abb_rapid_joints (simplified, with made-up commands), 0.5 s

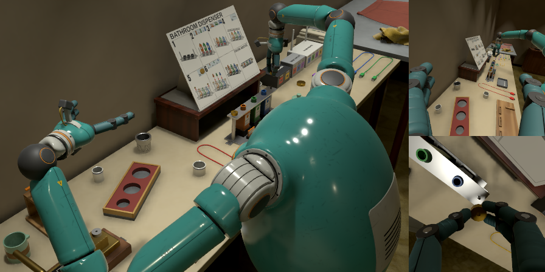R joints 113 98 -115 64 -65 79 -148, 436 -640 194, 0 0 -100, 66 -75 0, 16, tips 0 -16 145, 12 16 146, -12 17 146. L joints 32 62 27 110 -48 71 -125, 426 259 422, 28 -96 -7, -96 -29 5, 126, tips 0 75 145, 12 -74 147, -12 -74 147. Torso joints 450. Base. Camera -327 882 969, 49 -68 -54, -81 -59 0
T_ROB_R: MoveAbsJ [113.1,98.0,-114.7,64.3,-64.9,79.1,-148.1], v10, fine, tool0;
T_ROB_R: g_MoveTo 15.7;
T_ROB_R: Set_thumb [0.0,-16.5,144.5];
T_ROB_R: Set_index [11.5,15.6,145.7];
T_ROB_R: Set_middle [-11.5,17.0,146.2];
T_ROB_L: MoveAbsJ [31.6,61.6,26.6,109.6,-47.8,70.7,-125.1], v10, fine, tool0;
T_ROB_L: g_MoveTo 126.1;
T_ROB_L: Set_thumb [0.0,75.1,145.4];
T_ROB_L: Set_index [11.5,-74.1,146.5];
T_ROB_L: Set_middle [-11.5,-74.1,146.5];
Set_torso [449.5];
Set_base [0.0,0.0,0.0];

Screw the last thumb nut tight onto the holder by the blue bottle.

T_ROB_R: MoveAbsJ [111.4,96.9,-114.9,64.0,-64.4,77.7,-148.0], v30, fine, tool0;
T_ROB_R: g_MoveTo 1.2;
T_ROB_R: Set_thumb [0.0,-8.7,141.8];
T_ROB_R: Set_index [11.5,9.4,143.6];
T_ROB_R: Set_middle [-11.5,9.2,143.8];
Set_base [0.4,0.0,0.0];
